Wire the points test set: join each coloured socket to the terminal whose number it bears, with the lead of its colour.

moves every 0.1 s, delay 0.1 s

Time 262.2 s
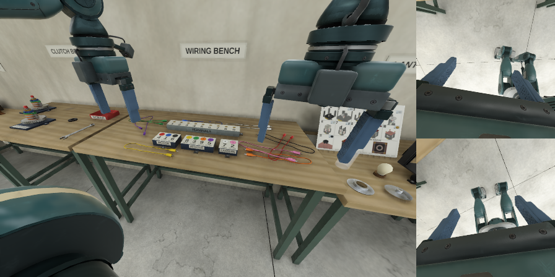C532 R538536298500600500589500454110e593494248 L445535331501600500588499453110e396492274 E528532

hold
B501501501
B504504502
B509508504
B514513506
B519518509
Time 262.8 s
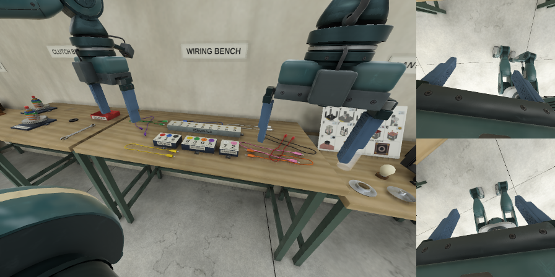C531 R538536298500600500589500454110e592494250 L445535331501600500588499453110e396492275 E528532

B523522511
B527525513
B530528514
B533531515
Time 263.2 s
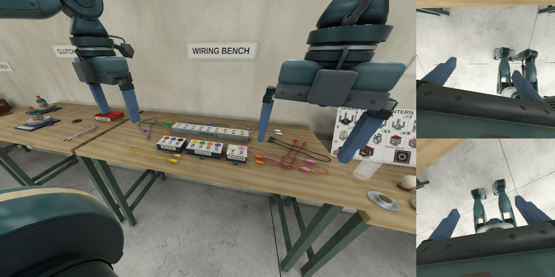C531 R538536298500600500589500454110e593494248 L445535331501600500588499453110e396492274 E528532

B535533517
B538536518
B540538519
B541539519
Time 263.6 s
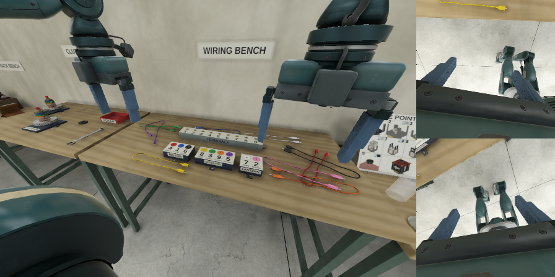C531 R538536298500600500589500454110e593494248 L444535331501600500588499453110e396492274 E528532

B541540520
B542540520
B542540520
B541539520
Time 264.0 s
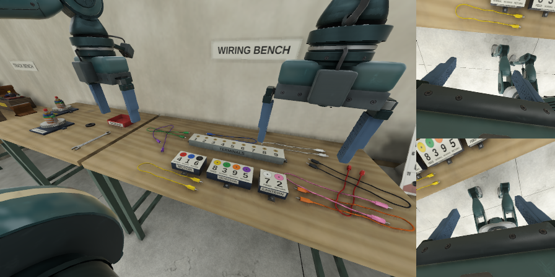C531 R538536298500600500589500454110e592494252 L445535331501600500588499453110e395492277 E528532

B540538520
B539536519
B536534517
B533532516
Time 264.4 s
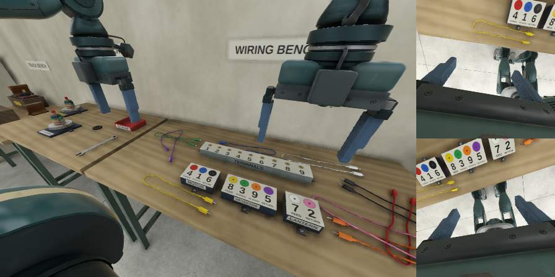C532 R538536298500600500589500454110e592494251 L445535331501600500588499453110e395492276 E528532

B530529514
B528526513
B524522511
B519518509
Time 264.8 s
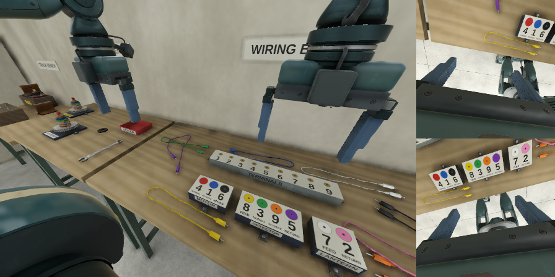C532 R538536298500600500589500454110e592494250 L445535331501600500588499453110e396492275 E528532

B515514507
B511510505
B506505503
hold
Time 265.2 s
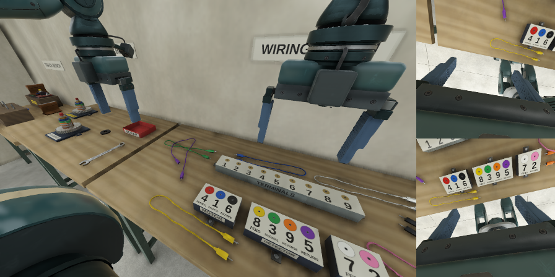C532 R538536298500600500589500454110e593494248 L445535331501600500588499453110e396492274 E528532

hold
hold
hold
E499501
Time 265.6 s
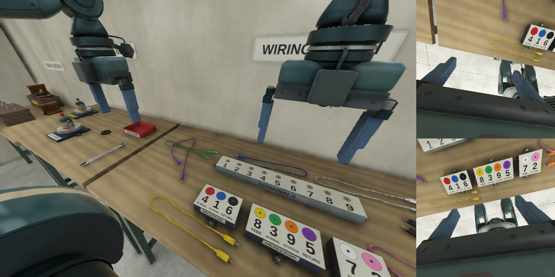C531 R538536298500600500589500454110e593494248 L445535331501600500588499453110e396492274 E528532

E484508
E456522
E424538
E405548
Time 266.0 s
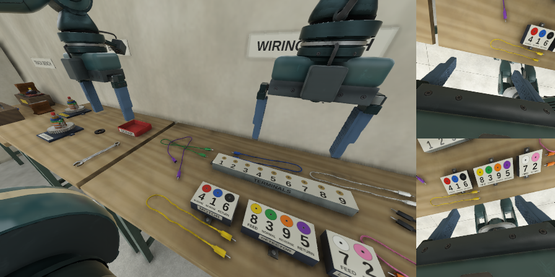C534 R531535302500600500593500462110e590493257 L435534326501600500592499461110e392491265 E523534

E406547
E430535
hold
hold
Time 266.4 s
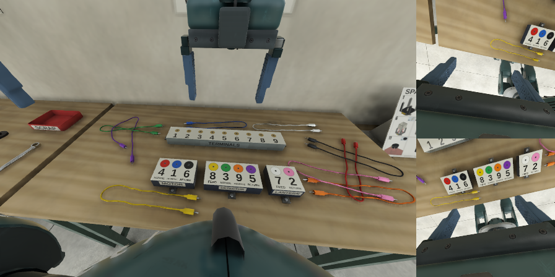C545 R502531310500600500600500498110e574489289 L404530298501600501600499497110e386487226 E502545

hold
hold
hold
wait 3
R499500499499501501500
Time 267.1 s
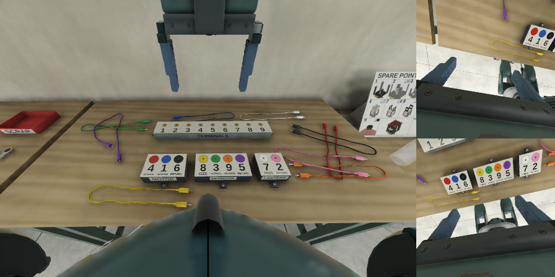C546 R499531310500600500600500501110e572488292 L402529295501600501600499500110e386487222 E500546

R498500497498502504500
R496500496496503506500e508500498
R495500494495504509500e510500497
R492499492493505511500e512501497
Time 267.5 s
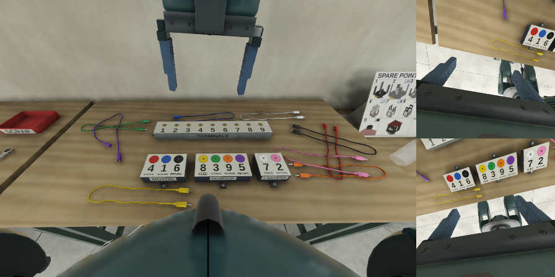C546 R498531309494600496600506498110e573489292 L402529295501600501600499500110e386487222 E500546

R491498491491507514500e515502497
R489495490489509516500e518503496
R488491489488512518500e520504495
R487487489486514520500e522505494
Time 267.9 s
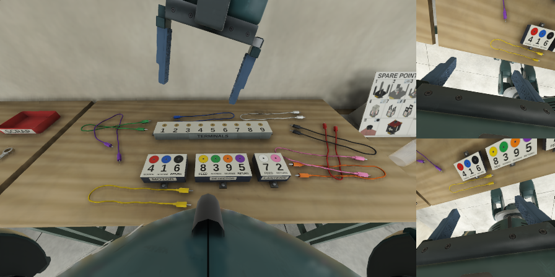C546 R493529304468593483594528481110e581490289 L402529295501600501600499500110e386487222 E500546

R486481491484516522500e525505492
R487476494481518524500e526507491
R488470498479520525500e528509490
R491465504477522527500e529510488
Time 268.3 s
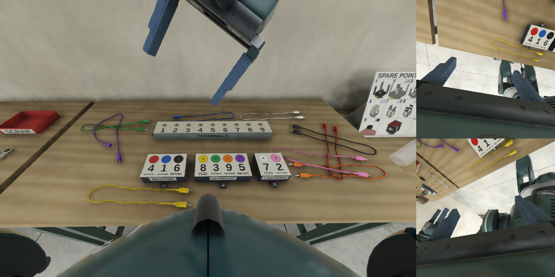C546 R489521301439575475576546453110e589491287 L402529295501600501600499500110e386487222 E500546

R495460511475525528500e530511486
R501456519472527528500e531513485
R510454528469529529500e531515484
R520457538467530529500e531517481
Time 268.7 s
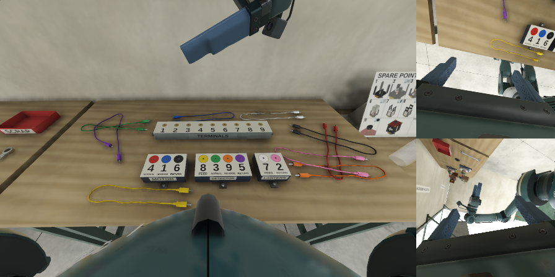C546 R488501309405529486524538411110e605498279 L402530295501600501600499500110e386487222 E500546

R531462546465532529500e530519480
R542471553462533529500e529520478
R553483557460533529500e528522477
R563498558458533529500e526524476
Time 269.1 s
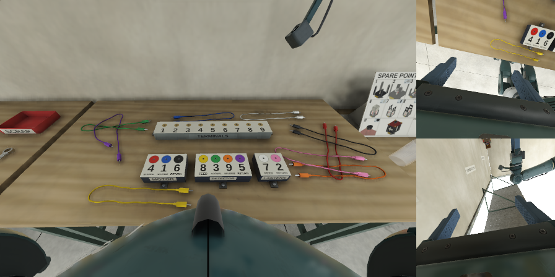C546 R505489330405491529473484405110e618506270 L402529295501600501600499500110e386487222 E500546

R571513555457533528500
R576529548458533526500e522524473
R579541538460533523500e520524472
R579549527461532519500e517524472
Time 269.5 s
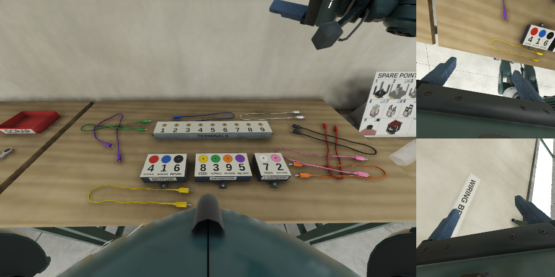C546 R532497349430490571455429446110e625514262 L402529295501600501600499500110e386487222 E500546

R577552515463530517500e514523473
R572552505464527517500
R566550496465526519500
R559548488466525521500
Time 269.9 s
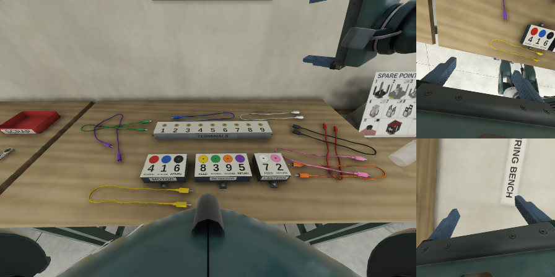C546 R567522353468526591472405517110e632526248 L402530295501600501600499500110e386487222 E500546

R553544481467525523500
R547541475467524524500
R540538470469524523500
R534534465471522521500
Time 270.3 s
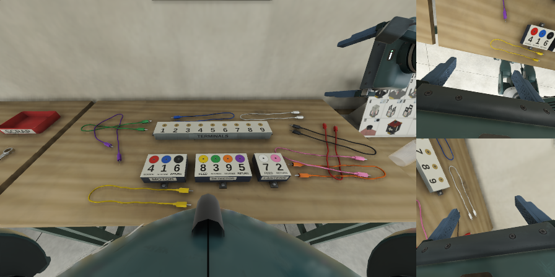C546 R587540343484559579517423562110e634534241 L402530295501600501600499500110e386487222 E500546

R528530462472521519500
R523526461474519517500
R519522461476517515500
R515517461478515513500
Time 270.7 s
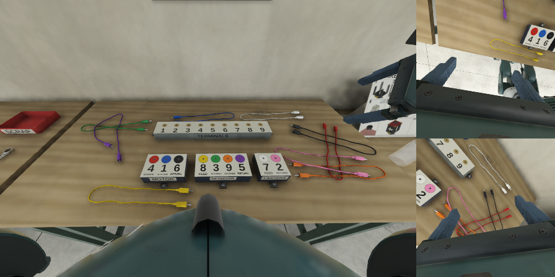C546 R596550328485580559549454574110e635539236 L402530295501600501600499500110e386487222 E500546

R512514463480513511500
R510510467482511509500e500504490
R508507471485509508500e500502490
R506506475487507506500
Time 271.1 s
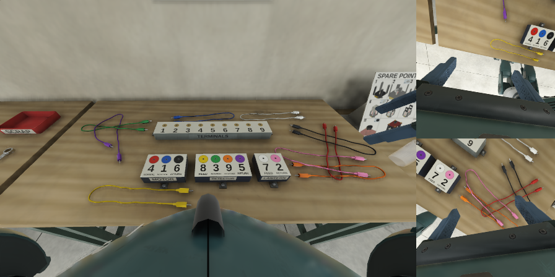C546 R601556311480591536569487571110e634543230 L402530295501600501600499500110e386487222 E500546

R505505479490505505500
R503502485492504503500
R502501489494503502500
R501500495
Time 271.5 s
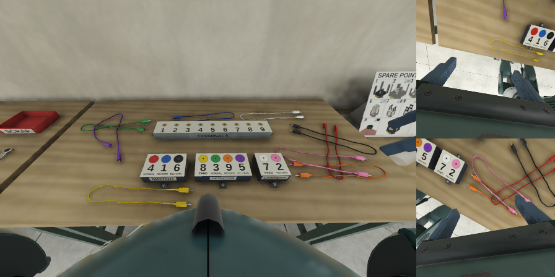C546 R603557304477594526574499568110e634544228 L402529295501600501600499500110e386487222 E500546

R501501498
hold
hold
hold
B500502500
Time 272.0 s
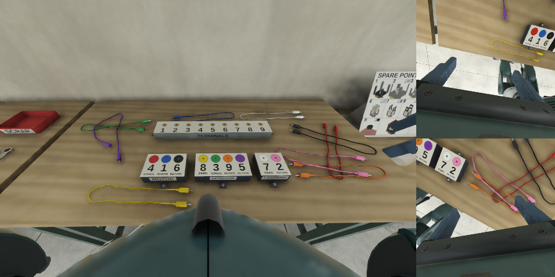C546 R603557304477594525574500567110e634544228 L402529295501600501600499500110e386487222 E500546

B500508500
B501515500
B502522501
B502528501
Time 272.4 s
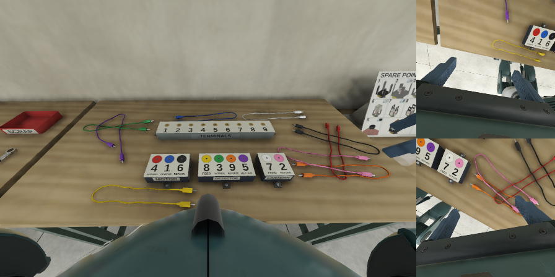C546 R603557304477594525574500567110e634544228 L402529295501600501600499500110e386487222 E500546

B502532501
B502534501
B503535501
B503534501
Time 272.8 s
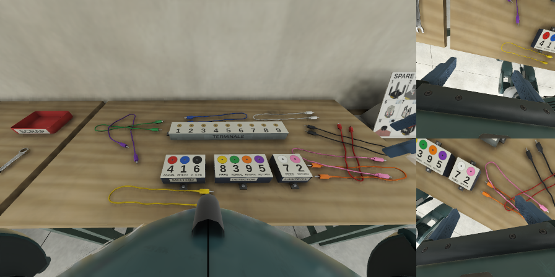C546 R603557304477594525574500567110e634544228 L402529295501600501600499500110e386487222 E500546

B502530500
B501525500
B501520500
B501513501
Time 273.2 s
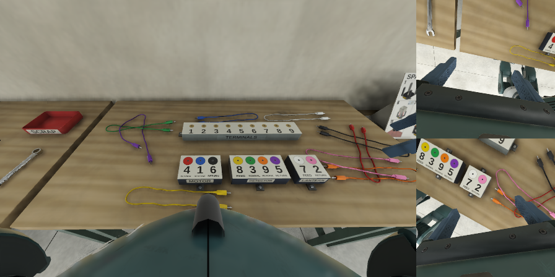C546 R603557304477594525574500567110e634544228 L402529295501600501600499500110e386487222 E500546

B501506501
hold
hold
hold
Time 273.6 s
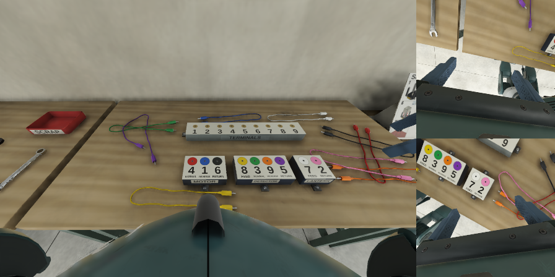C546 R603557304477594525574500567110e634544228 L402529295501600501600499500110e386487222 E500546

hold
hold
L499500500500499499500
L497501501501497498500
L494503501502495495500
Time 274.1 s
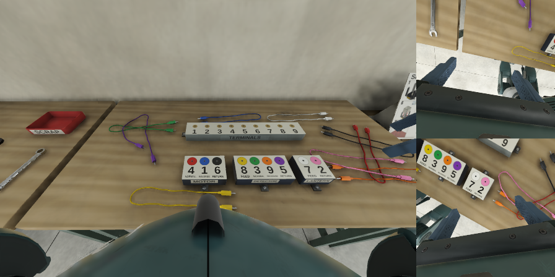C546 R603557304477594525574500567110e634544228 L401529295502600501600498501110e385487222 E500546

L491504502502492492500
L487506503503489489500
L485509505503486486500e483524495
L483513506503483483500e480530496
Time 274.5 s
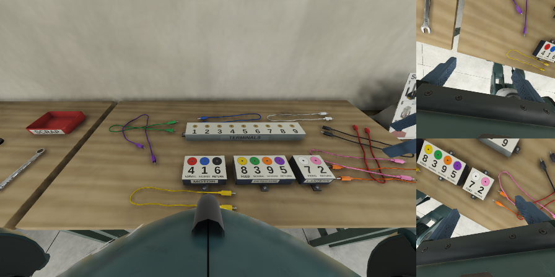C546 R603557304477594525574500567110e634544228 L397531296514599506598485514110e380494220 E500546

L482517508502482481500e480533498
L483520511500481479500e480537501
L485524515498481478500e480541506
L488529519497481476500e481544510
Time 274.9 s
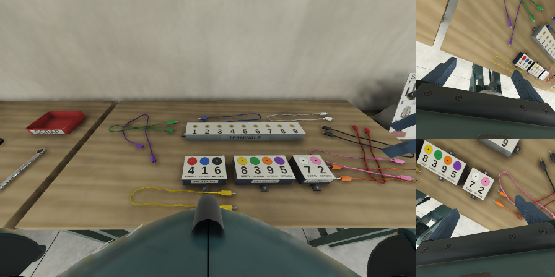C546 R603557304477594525574500567110e634544228 L391537299536592514585461535110e374505219 E500546

L493533523494481475500e483545515
L500536528492483475500e486546522
L507538532489485476500e489546529
L515538537486487477500e493542535
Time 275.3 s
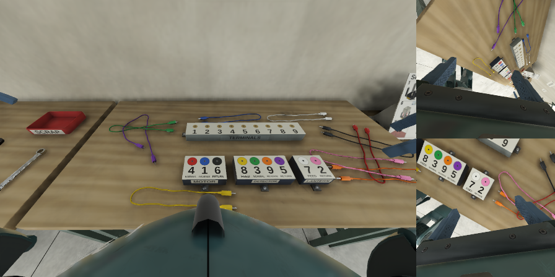C546 R603557304477594525574500567110e634544228 L387550309563575520554439559110e367524226 E500546

L523536540484490479500
Re501500500 L531536542483492482500e503532546
Re501500500 L538532542482494486500e507525548
L543526542481496490500e511516551
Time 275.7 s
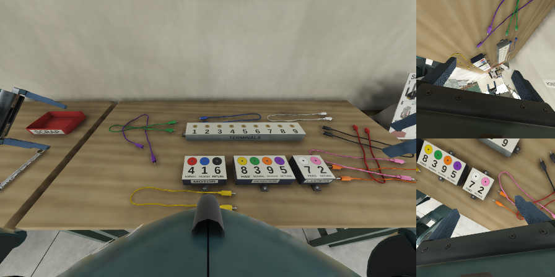C546 R603558304477594525574500567110e634545228 L398568328582555515521445581110e366544248 E500546

L545522541481497493500e516512552
L546518539482497497500e519505552
L545515535483498501500e521496547
L543510531484498504500e523492545
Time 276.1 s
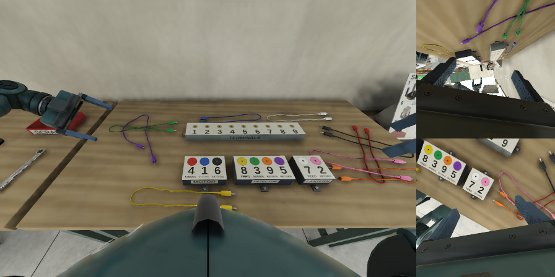C546 R603558304477594526574500567110e634544227 L415576343587550506514465592110e372547265 E500546

L539505529486498506500e525488541
L534503525488498508500e525485536
L529501523491497509500e523483530
Re500500501 L525498521493496510500e522481525
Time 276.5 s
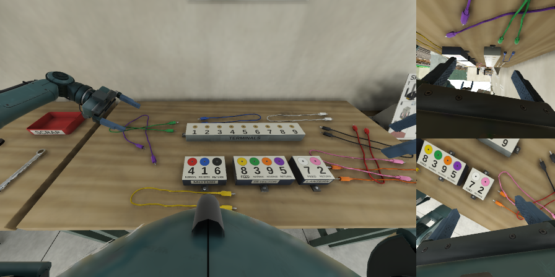C546 R603558304477594525574500567110e634544227 L433578356582557495514489598110e385540285 E500546

L520496518495496510500e520482521
L515496515496497509500e518484515
L511496512497497507500e515486512
L508496509498498505500e512488508
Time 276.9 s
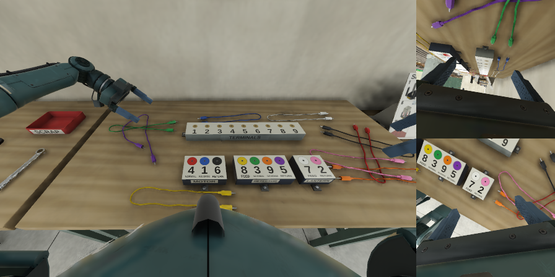C546 R603557304477594525574500567110e634544228 L440577363574567494510497599110e391534292 E500546

L505497506499498504500e508491506
L503498504
hold
hold
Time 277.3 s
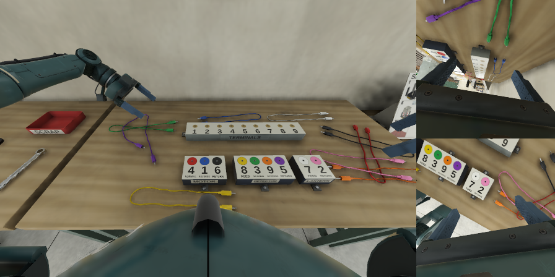C546 R603557304477594525574500567110e634544228 L443576366571571495508500600110e395530294 E500546

hold
L500510499500500500460
L500520499500500500460e498516501
L500527499500500500460e498522502
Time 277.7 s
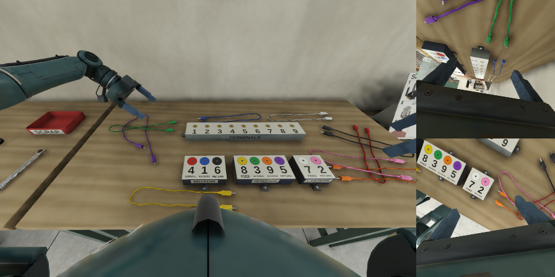C546 R603557304477594525574500567110e634544228 L443580366571571495508500600098e394533295 E500546

L499528500500500500460e499521501
L500524500500500500460
L500519500500500500460
L500511500500500501460
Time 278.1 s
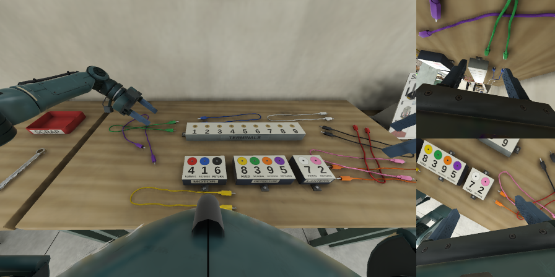C546 R603557304477594525574500567110e634544228 L443589366571570494508500600067e395539295 E500546

L500504500500500501467
hold
hold
hold
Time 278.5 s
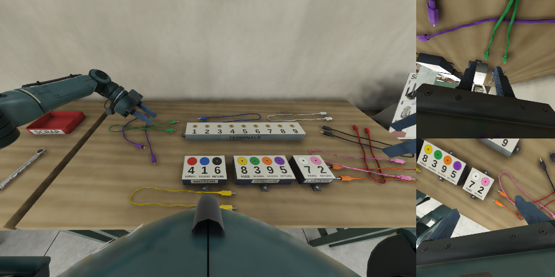C546 R603557304477594525574500567110e634544228 L443591366570571494508500600029e395540295 E500546

hold
L515509499500499499500
L529518499500498499500
L536522499500498500500
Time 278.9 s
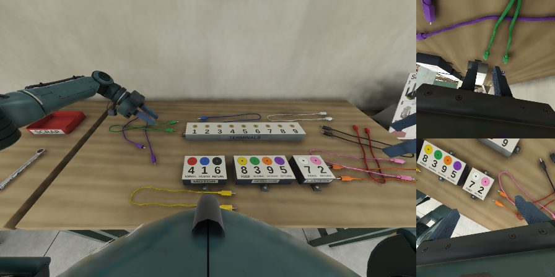C546 R603557304477594525574500567110e634544228 L449594365571571495507500600029e396542296 E500546

L533520500500498500500
L523519499
L510517499
L502514500
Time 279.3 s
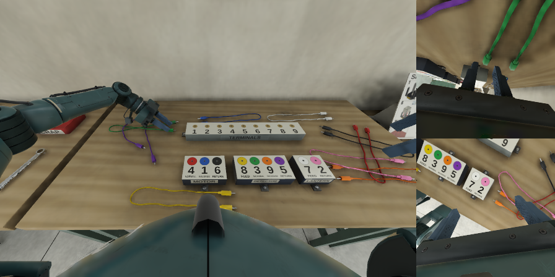C546 R603557304477594525574500567110e634544228 L458602365571571496505501600029e398546297 E500546

L500512500
L500507500
hold
hold
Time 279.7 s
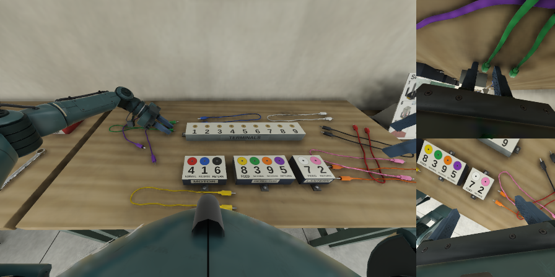C546 R603557304477594526574500567110e634544228 L459605365571570497505500600029e399547297 E500546

L499502500
L498501500500500500471e499496499
hold
hold
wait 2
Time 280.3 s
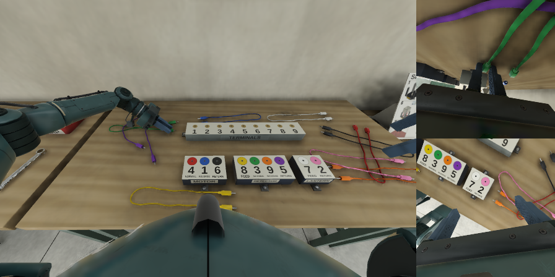C546 R603557304477594525574500567110e634544228 L458605365571570497505500600014e399547297 E500546

hold
hold
hold
L497490500
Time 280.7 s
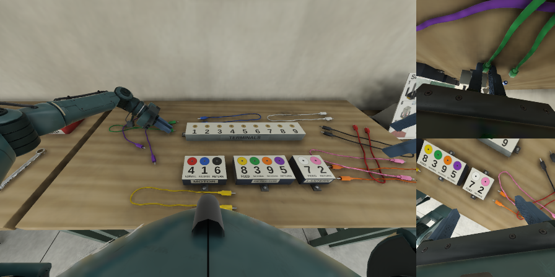C546 R603557304477594525574500567110e634544228 L458605365571570497505500600013e399547297 E500546

L494478499501500501500
L495468498506503501500
L497466496511507501500
L502466494515509502500
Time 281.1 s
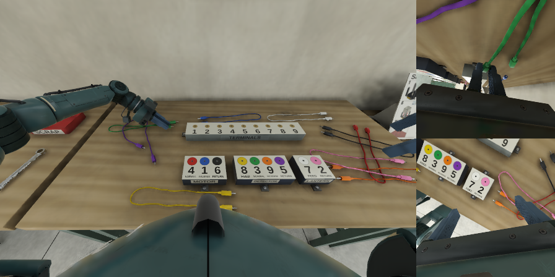C546 R603557304477594525574500567110e634544228 L457597365570571498506496600013e396543295 E500546

L506468492516509502500
L511472490517510503500e488483489
L514475489517510503500e490483490
L517477488516510504500
